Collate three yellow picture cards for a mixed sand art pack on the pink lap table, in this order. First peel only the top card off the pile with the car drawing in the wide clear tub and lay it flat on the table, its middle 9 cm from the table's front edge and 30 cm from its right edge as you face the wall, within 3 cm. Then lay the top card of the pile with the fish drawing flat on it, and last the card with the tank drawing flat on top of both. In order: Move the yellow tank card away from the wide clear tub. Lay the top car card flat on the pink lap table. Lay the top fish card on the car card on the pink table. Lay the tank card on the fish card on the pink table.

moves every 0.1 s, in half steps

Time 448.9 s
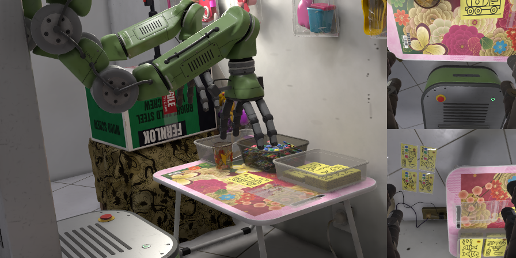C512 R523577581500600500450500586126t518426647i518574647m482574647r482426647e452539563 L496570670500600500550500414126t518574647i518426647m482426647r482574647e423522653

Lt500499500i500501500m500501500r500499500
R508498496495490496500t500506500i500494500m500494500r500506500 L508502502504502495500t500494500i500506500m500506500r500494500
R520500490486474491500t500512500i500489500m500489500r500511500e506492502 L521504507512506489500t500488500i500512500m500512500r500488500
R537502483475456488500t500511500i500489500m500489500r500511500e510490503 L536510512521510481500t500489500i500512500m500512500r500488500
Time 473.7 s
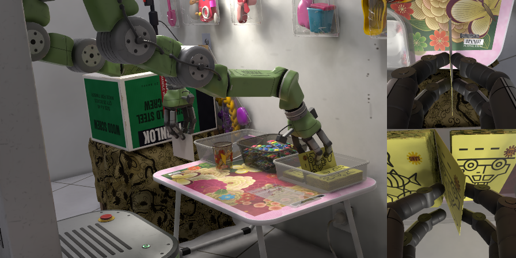C512 R576613649536590525449496586014t518485646i518515646m482515646r482485646e493534591 L481600709500600500414500450000t518506648i518491649m482494649r482509649e420527662

Ri500497501m500497501r500503501
Rt500503501i500498501m500498501r500502501
R500498500t500504500i500496500m500496500r500504500
Rt500505500i500495500m500495500r500505500
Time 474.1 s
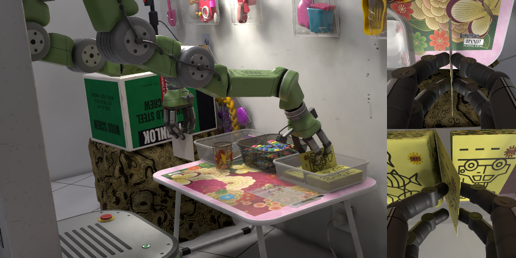C512 R576613649536590525449496586004t518490647i518510646m482511646r482489646e492534591 L481600709500600500414500450000t518506648i518491649m482494649r482509649e420527662

Rt500505500i500495500m500495500r500505500
Rt500505500i500495500m500495500r500505500
Rt500505500i500495500m500495500r500505500
Rt500506500i500494500m500494500r500506500
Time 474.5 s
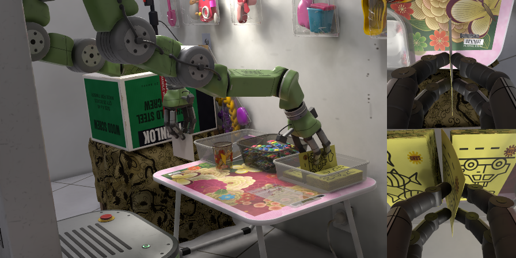C512 R576612649536590525449496586000t518493648i518509648m482508648r482492648e493534591 L481600709500600500414500450000t518506648i518491649m482494649r482509649e420527662

Rt500502499i500498499m500493499r500507499
Rt500505498i500494498m500495498r500505498
Rt500510496i500488495m500489495r500511495
R498492499t500510496r500512495
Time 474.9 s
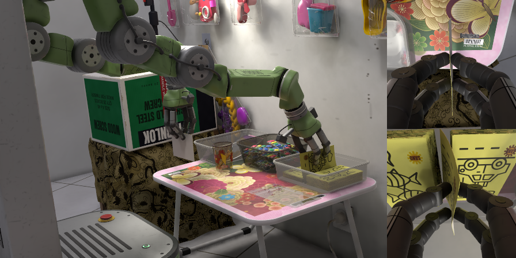C512 R576612649537590525449496586000t518494648i518509648m482508648r482492648e492534591 L481600709500600500414500450000t518506648i518491649m482494649r482509649e420527662

R498476499i500488495
R497456501498500499500
R494438500495500496500
R483430494495500496500e476502490 Le502498501
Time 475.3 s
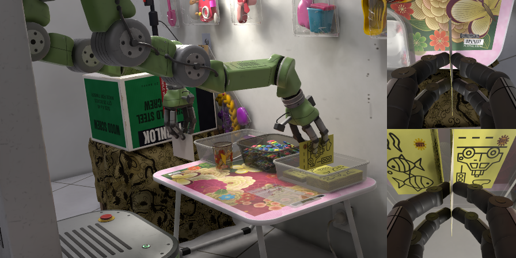C512 R575602649538590523449499586000t518494648i518509648m482508648r482492648e490533590 L481600709500600500414500450000t518506648i518491649m482494649r482509649e420527662

R467430485e466508481
R468446483
R484474491
hold
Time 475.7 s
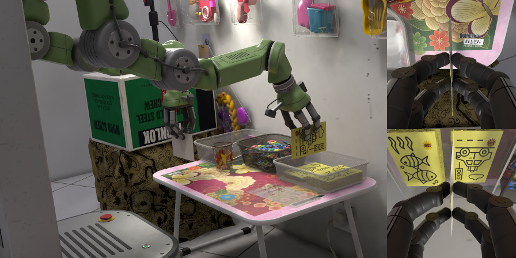C512 R570594646538590523449500586000t518494648i518509648m482508648r482492648e484535587 L481600709500600500414500450000t518506648i518491649m482494649r482509649e420526663

hold
hold
R472496501494500498500
R443496507487500494500
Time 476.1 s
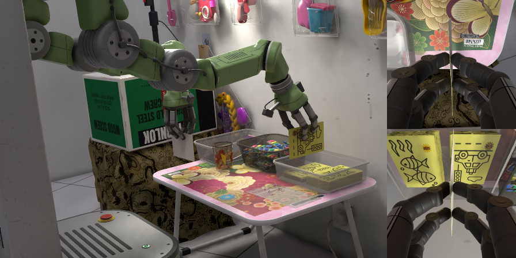C512 R567593647539590520449503586000t518494648i518509648m482508648r482492648e483535587 L481600709500600500414500450000t518506648i518491649m482494649r482509649e420526663

R419498511482500490500
R403500515479500487500
R396504515477500486500
R396508515477500486500
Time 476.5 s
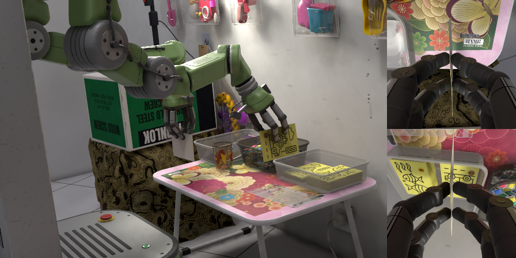C512 R547594650548588506450521584000t518494648i518509648m482508648r482492648e470538585 L481600709500600500414500450000t518506648i518491649m482494649r482509649e420526663

R396514515475500486500
R396518515473502485500
R397524513471502484500
R401530514470500484500
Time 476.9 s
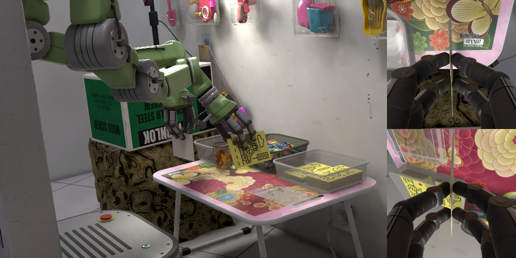C512 R525598652558581489455543578000t518494648i518509648m482508648r482493648e462539587 L481600709500600500414500450000t518506648i518491649m482494649r482509649e420526663

R410538513470500484500
R418544513470500484500
R431550511468500483500
R443552509471500484500
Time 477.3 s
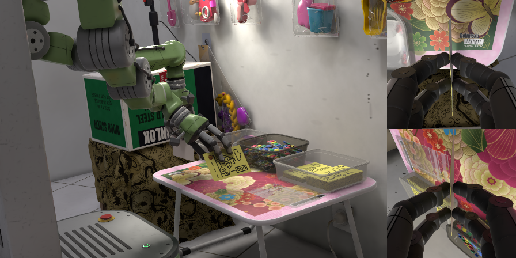C512 R509608654568568471462566565000t518494648i518509648m482507648r482493648e457539599 L481600709500600500414500450000t518506648i518491649m482494649r482509649e420526663

R461550504482500490500
R474548502493500496500
R487536500498500499500m500489495
R494524500r500511495
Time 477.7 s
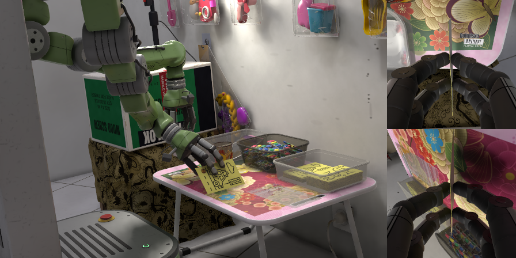C512 R504617655570563467465571561000t518494648i518509648m482507648r482493648e455538609 L481600709500600500414500450000t518506648i518491649m482494649r482509649e420526663

R498512499t500505497i500492496m500493496r500507496
Rt500497498i500500498m500501498r500499498
R500498500t500492498i500505498m500506498r500494498
Rt500492499i500506499m500507499r500493499
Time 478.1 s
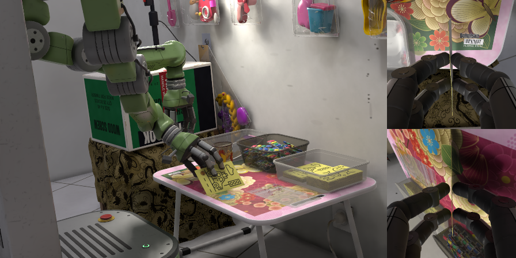C512 R504618655570563467465571561002t518491647i518509646m482509646r482491647e455538610 L481600709500600500414500450000t518506648i518491649m482494649r482509649e420526663

Rm500507500r500493500
Rm500503500r500497500
Ri500501500m500501500
R501500498502500501500t500497500i500503500m500503500r500497500
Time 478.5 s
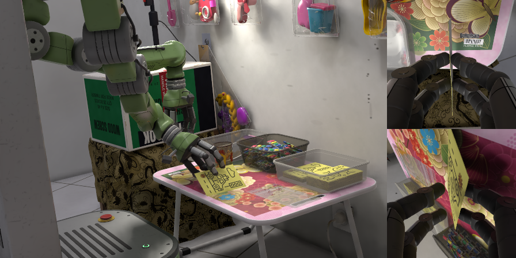C512 R504618655570563467464571561014t518485647i518515647m482515646r482486646e455538610 L481600709500600500414500450000t518506648i518491649m482494649r482509649e420526663

R501500496507500504500i500503500r500496500
R502500492514500509500r500497500
R502502492521500513500t500495500i500505500m500505500r500495500
R504506493527500515500t500497500i500503500m500503500r500497500
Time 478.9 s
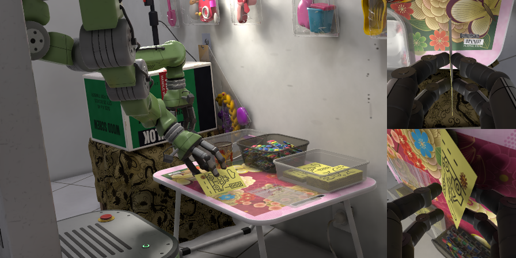C512 R504618654565572475459560569023t518481647i518519647m482519646r482481646e456540602 L481600709500600500414500450000t518506648i518491649m482494649r482509649e420526663

R504508495529500516500t500493500i500507500m500507500r500493500
R502508494527500515500t500498500i500503500m500503500r500497500
R497506503522500511500t500493500i500507500m500507500r500493500
R494504511517500507500t500498500i500503500m500503500r500497500
